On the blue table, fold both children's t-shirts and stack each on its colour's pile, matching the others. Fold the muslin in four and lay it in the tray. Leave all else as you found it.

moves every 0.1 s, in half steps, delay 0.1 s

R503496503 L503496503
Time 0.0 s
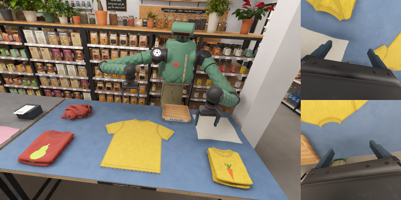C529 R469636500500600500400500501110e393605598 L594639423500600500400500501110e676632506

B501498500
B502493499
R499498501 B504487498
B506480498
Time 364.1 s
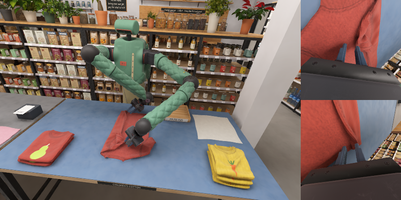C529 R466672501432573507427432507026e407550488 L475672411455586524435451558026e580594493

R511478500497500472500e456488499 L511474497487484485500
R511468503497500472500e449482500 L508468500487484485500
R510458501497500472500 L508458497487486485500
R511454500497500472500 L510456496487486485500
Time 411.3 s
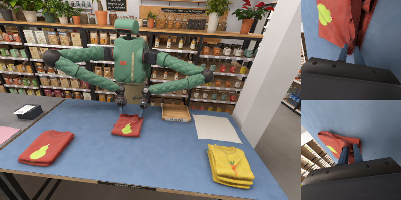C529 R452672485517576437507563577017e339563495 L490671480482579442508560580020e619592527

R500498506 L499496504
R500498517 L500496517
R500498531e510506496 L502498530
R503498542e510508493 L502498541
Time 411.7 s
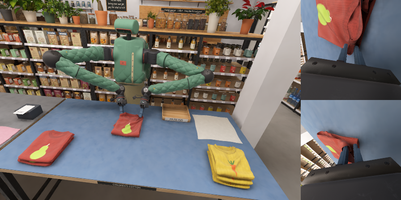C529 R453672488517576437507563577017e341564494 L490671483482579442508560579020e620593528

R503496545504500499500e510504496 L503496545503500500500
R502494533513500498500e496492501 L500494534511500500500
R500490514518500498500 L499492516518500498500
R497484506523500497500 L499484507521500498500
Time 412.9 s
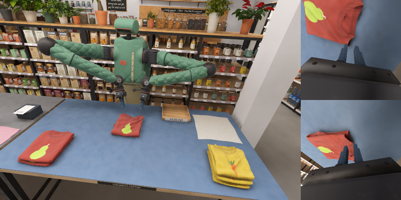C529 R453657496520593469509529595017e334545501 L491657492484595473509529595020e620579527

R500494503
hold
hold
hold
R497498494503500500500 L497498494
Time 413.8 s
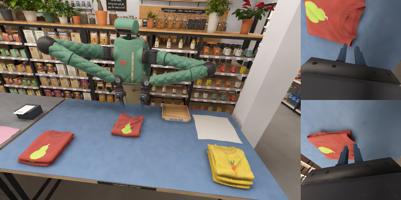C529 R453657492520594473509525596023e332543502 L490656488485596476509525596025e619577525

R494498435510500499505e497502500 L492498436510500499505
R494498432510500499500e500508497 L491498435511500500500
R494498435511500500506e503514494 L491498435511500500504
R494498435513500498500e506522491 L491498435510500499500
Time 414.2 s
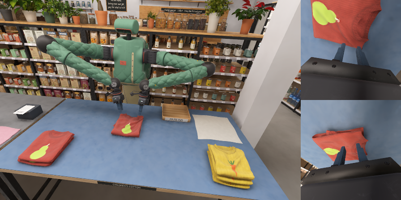C529 R452657476521596482509517598039e332543503 L489657472485598486509516598038e613576518

R494498432511500497500e507524490 L491498435510500499500
R494498432510500499500 L491500435510500499500
R492500431510500499500 L491502432513500498500
R492504428513500498500e503530489 L491504429513500498500e453506457
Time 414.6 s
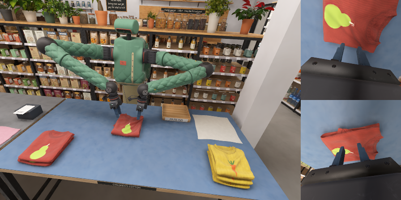C529 R451657461522597491509507599039e332547501 L487657457486599494509507599038e606576511

R491508427513500498500e517552480 L490508428513500498500e449506455
R494512429513500498500e518558479 L491512432513500498500e447512457
R492520439513500498500 L492518442513500498500e450516459
R494522452510500499500 L494522455507500499500e459520468
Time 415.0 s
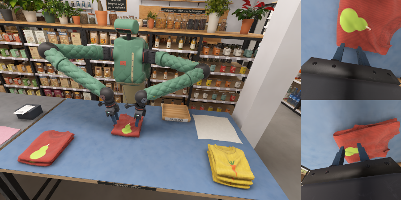C529 R450660447523597500509498600039e334553499 L486660443487599504509498600038e599576505

R497528469 L494526469503500500500
R497526483 L497524483
R497518492500500500500 L497518492
R499510499 L499510499
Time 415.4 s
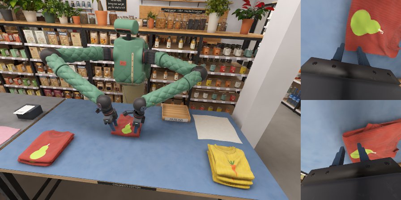C529 R449666438523597505509493599039e337560496 L485666435487599508509493599038e594579501

hold
hold
hold
R497502503 L497502503
R497508503 L497508503
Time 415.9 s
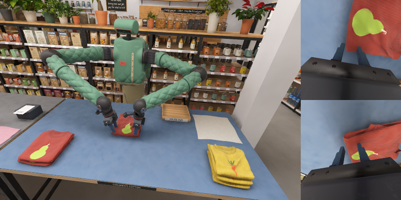C529 R449667438523597505509493599039e337562496 L485667435487599508509493599038e593580500

R497514503 L497514503501500499500
R497518503 L500516503
R497518503 L500518503
R497518503 L499520504
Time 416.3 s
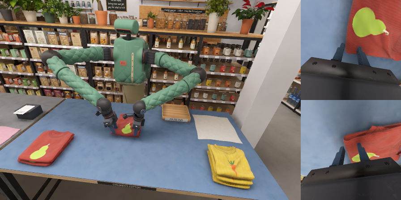C529 R449671438523597505509493599039e338564496 L485671435488599508509493599038e592582500

R499520504 L499520504
R499520504 L499518504e484514490
R497516503 L500514503e484512490
R497510503 L500510503e490508493
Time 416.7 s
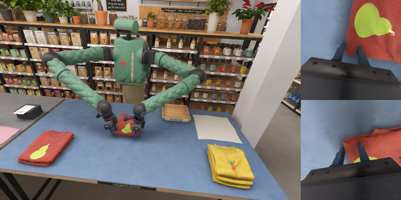C529 R449676438523597505509493599039e338566495 L485676435488599509509493599038e592584499

L499508504e490510493
Le491514494
L499502501500500500503
hold
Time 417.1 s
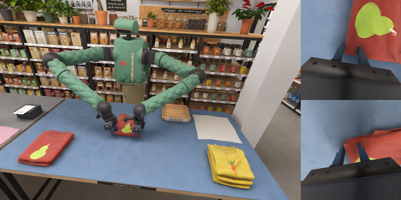C529 R449676438523597505509493599039e338568495 L485677435488599508509493599038e592584499

hold
hold
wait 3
R497504506499500501496 L497502506499500499494
R499504507499500501490 L499502507499500499488
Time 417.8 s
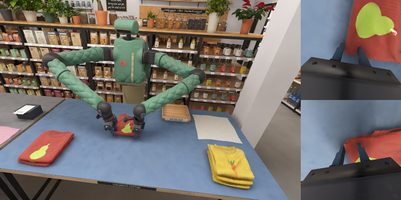C529 R449676438523597505509492599039e338568495 L485677435488599509509492599041e592584499

R499504510 L499502510
R500504508499500499494e507510496 L500504508499500501493
R500506508 L500502508
R499506507499500501494 L500504508500500500494
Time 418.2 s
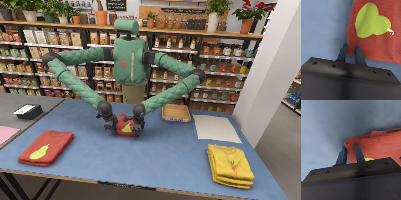C529 R449676439523597505509492599024e338567495 L485676436488599508509493599024e592584500

R499506510 L500504508
R500506508499500499493 L500504508500500500493
R499506510 L500504508
R499506510500500500493 L500506508499500499493
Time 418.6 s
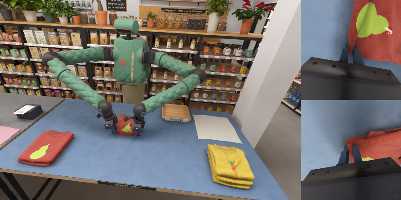C529 R449676440523597505509493599014e338566495 L485676437487599509509493599014e593584500

R500506514500500500493 L502506513499500499493
R502506516500500500500 L502506516500500500495
R499506513 L499506513500500500495
hold
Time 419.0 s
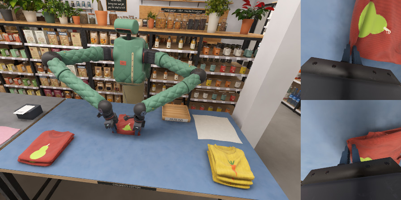C529 R449676442523597504509493599009e337566496 L486676439487599508509493599007e594584501

hold
hold
L500506506
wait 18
R497500503501500501500 L499498501503500500500
R497490500503500500500 L499488499504500499500
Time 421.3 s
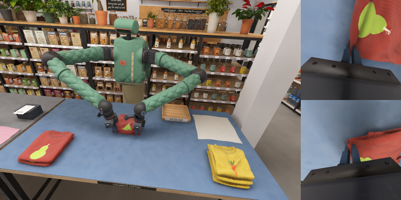C529 R449676442524597504509493599009e337566496 L486676439487599507509494599007e594584501

R497472494506500500500 L497472494506500497500
R494454492507500499500 L494454492507500499500
R491442494507500499500 L491442494507500499500e479484485
R490440499508498500500 L492438500507500499500e481480485
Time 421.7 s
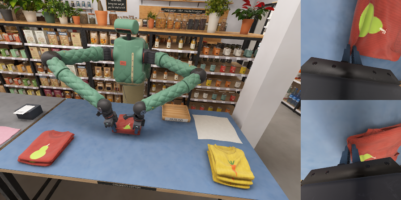C529 R449670440524597509509489599008e336563497 L485669437488598512509489599007e592581500

R490436499508498500500e501490501 L490436501507498499500e481480485
R487438502508498500500 L490438501508498500500e481488485
R486432500507500499500e503494497 L486434500508500500500e477480483
R483442503508500500500e493496504 L484442504507500499500
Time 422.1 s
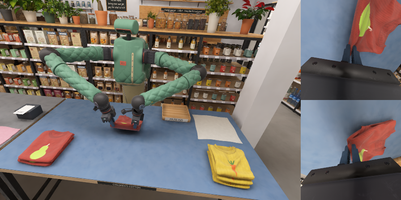C529 R447656440524596514508483598008e333558498 L483656437488598518508483598007e591575499

R477442503507498499500e496488504 L479442504507498499500
R476444504506498500500e490490507 L475444506506498500500
R472446506e487494507 L470444507504500499500
R466448506503498500500e486494509 L468448507504500499500
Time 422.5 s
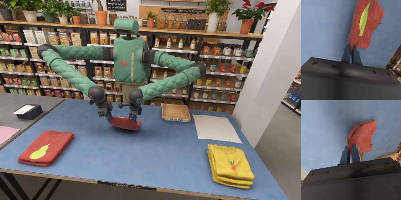C529 R442645440524595519507479597008e329553501 L478644438488597522507479597007e587570496

R460454506504498499500e485494510 L463452509
R462458507e486496509 L462458507503498500500
R470468504503500500500e489502506 L470468507
R482480504 L483480506
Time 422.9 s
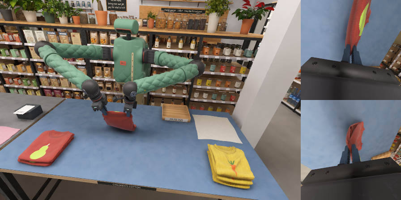C529 R435635441524595521506477597008e324550505 L471635439488596524506476597007e583566494

R492492506 L492490503
R497494503
hold
hold
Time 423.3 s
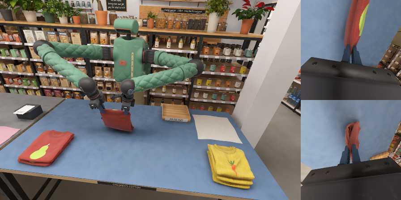C529 R433634441524594522506476597008e323549506 L469634439488596524506476597007e582566493

hold
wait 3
L500496503501500499500
hold
B502494500
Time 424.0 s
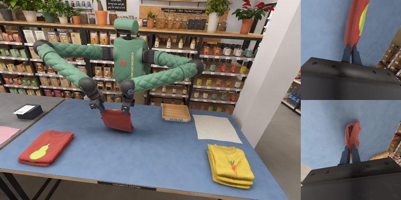C529 R433634441524595522506476597008e323549506 L470634439489596525506476597007e582566493

B506481500
L493498501 B511467500
B516456500
B518450500
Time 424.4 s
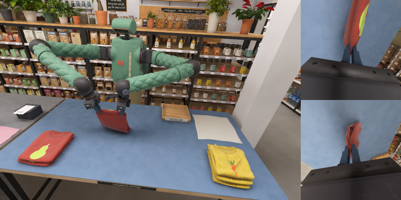C529 R420634438524595522507476597008e309550503 L457634436489596525506476597007e568566489

B517450500
B515456499
B512468500
B506483499
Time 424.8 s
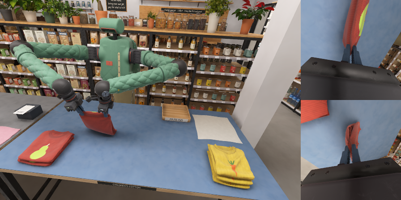C529 R400634433525594522506476597008e291549498 L436634431489596525506476597007e551566485

hold
hold
hold
hold
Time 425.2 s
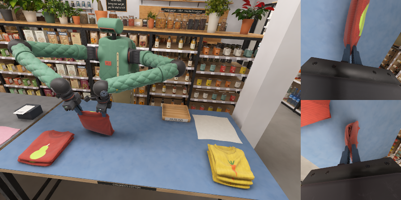C529 R401633433524595522507476597008e290549498 L437633431488596525506476597007e549566485

R493500499 L493498499
hold
L501496504
hold
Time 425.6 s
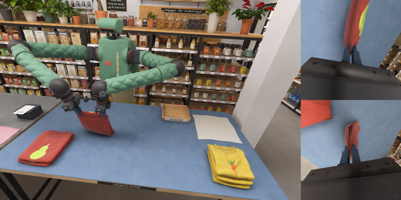C529 R399634433524594522507476597008e290549498 L436634431489596525506476597007e549566485

hold
hold
R497498503
hold
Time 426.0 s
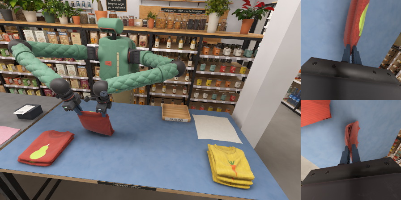C529 R400633433524595522507476597008e290549498 L437634431489596525506476597007e549566485

hold
L497496503
R494496503 L494496503
R487496504 L487496504
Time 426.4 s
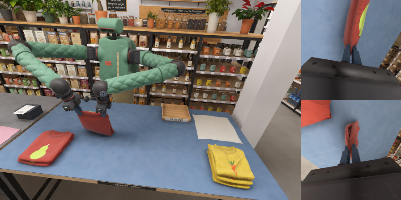C529 R400634433524595522507476597008e289549498 L436634431489596525506476597007e549566485

R473496504 L475496506
R460496506 L462496505
R449496506 L449494506
R442496508500498500500 L441494509e445506471
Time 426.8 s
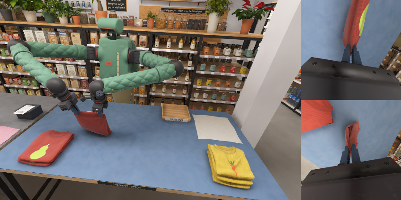C529 R392633434524595522507476597008e284550501 L428633431489596525506476597007e543566482

R439496508 L439496508e443500472
R436496508 L436496508
R438496506e473508519 L439496508500498500500
R439496505e473510519 L441496506
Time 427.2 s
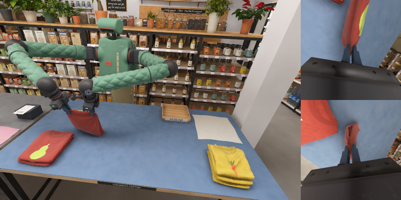C529 R380633435524594522506476597008e277551506 L417633432489596525506476597007e536565478

R439496505e473514519 L439496508
R438498506e476512519 L441498506
R439498505e478512517 L439498505
R439496505e478514517 L439498505
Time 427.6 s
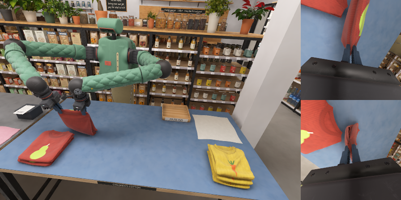C529 R365633435524594522506476597008e267551514 L401633433489596525506476597007e522565473

R439496505e479516516 L439498505
R442498505e482512516 L442498505
R441498500 L439498502
R439500496 L442500496
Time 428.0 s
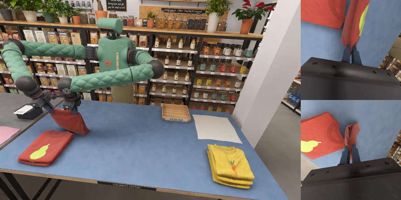C529 R351634435524594522506476597008e261552521 L388633433489596525506476597007e510566469

R442502488499500501500 L443502489497500500500
R448504479497500500500 L448504479e431512488
R462506468496500501500 L462508468496500501500e439510491
R478510462496500501500 L480510461496500501500
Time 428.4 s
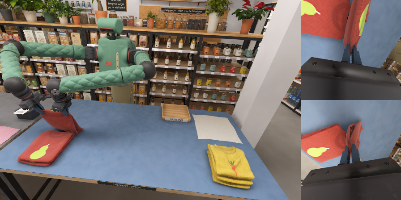C529 R341635432525595521506477597008e258554524 L377635430489597524506477597007e501567467

R493512459496500501500e527514467 L493512459496500501500
R497512460496500501500e528514466 L497512460496500501500
R497508472e525516469 L498508470
R500504483497500500500e520518474 L500504483497500500500
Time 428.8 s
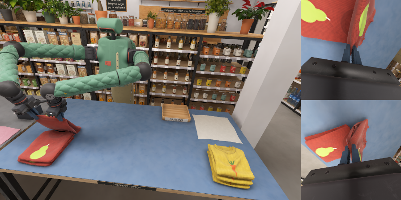C529 R338639422524595518506480598008e261556519 L375638420488597521506480598007e494568466

R501498493e515512481 L500500494
hold
hold
hold
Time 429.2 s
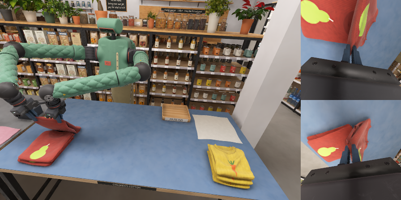C529 R338639421524595517506481598008e261556519 L374639419488597520506481598007e493569466

R501498501
hold
L504498501
R503496503
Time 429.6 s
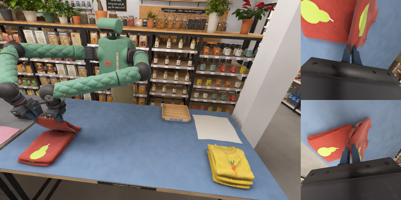C529 R338639421524595517506481598008e262556519 L375639419488597520506481598007e493569466

hold
R504496501
hold
hold
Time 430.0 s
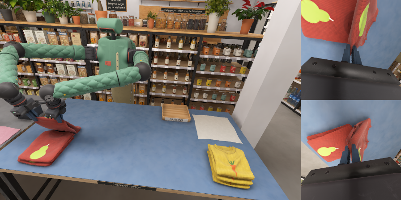C529 R338639421524596517506481598008e262556519 L375639419488597520506481598007e494569466

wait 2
R501498499 L501498499
R501500493 L503500491497500500500
R500504483497500500500 L501506482
R500508472496500501500 L501510473497500500500
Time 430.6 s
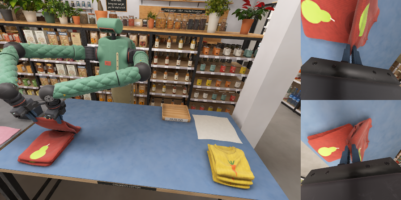C529 R338640419524596517506481598008e262557518 L375639417488598519506482598007e493569466

R498512465496500501500 L500514466494500500500
R500516460494500500500 L498514462494500500500
R498516462494500500500 L500516460494500500500
R498516462494500500500 L500516463494500500500e462518499
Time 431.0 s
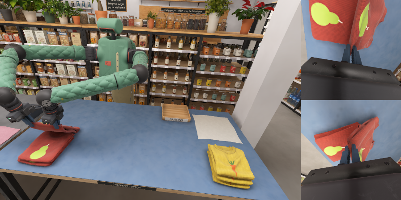C529 R337644410524596513506485599008e267560513 L374644408488598516506485599007e488572465

R500516463493500501500e535522464 L500516463494500500500
R500518463493500501500e538522462 L500518463493500501500
R498518462493500501500e535524467 L500518463493498501500
R500522463493500501500e537528466 L500522463492500500500
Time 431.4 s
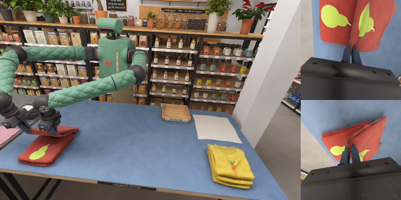C529 R337648403524597510506488599008e270561510 L373648401488599512506489599007e485573465

R500522463492500500500 L498522462492500500500
R498522462490500501500 L501522462492500500500
R498524465490500501500 L501524465490500501500
R501522465490500501500 L500526466490500501500
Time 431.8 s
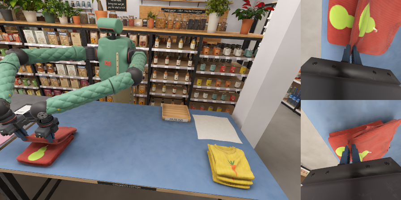C529 R336654393523597503506495600008e275566505 L373654391488599506506495600007e480577465

R500526469490500501500 L501528467490500501500
R501528470490500501500 L501528470489500500500
R500526477492500500500 L503526477489500500500
R501526484492500500500 L500524483492500500500
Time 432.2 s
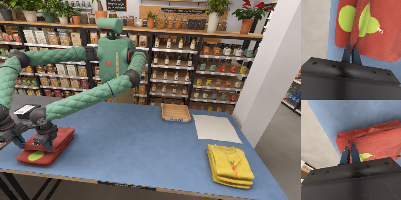C529 R336661386523597497506501600008e278570502 L373661384487599499506502600007e477581465

R499518490493500501500 L501518490494500500500
R500508494 L500510494494500500500
R501502499497500500500
hold
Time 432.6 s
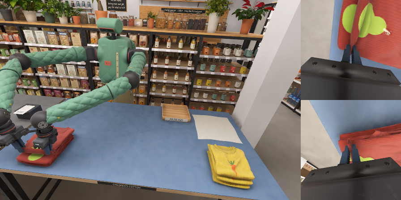C529 R336664384523597494506504600008e279572502 L372664382487599496506505600007e476583465

hold
L501500501
hold
hold
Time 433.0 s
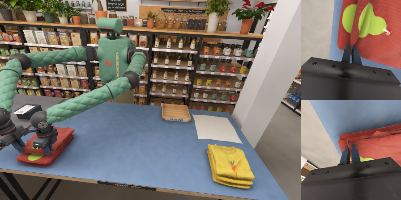C529 R336664384523597494506505600008e279572502 L372664382487599496506505600007e475583465

R501498501499500501500
hold
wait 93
R503498500 L503500500
R503500497 L503500497
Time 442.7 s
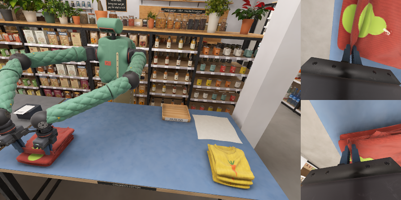C529 R336664384523597494506505600008e279572502 L372664382487599496506505600007e475583465

R501502496 L501502496
R501502493 L503504494
R503502494 L503504494
R501504496 L503502494
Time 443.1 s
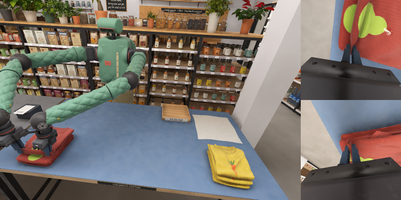C529 R336665383523597494506505600009e280573501 L372665381487599496506505600007e474584465

Le467514502
hold
L503502500
hold
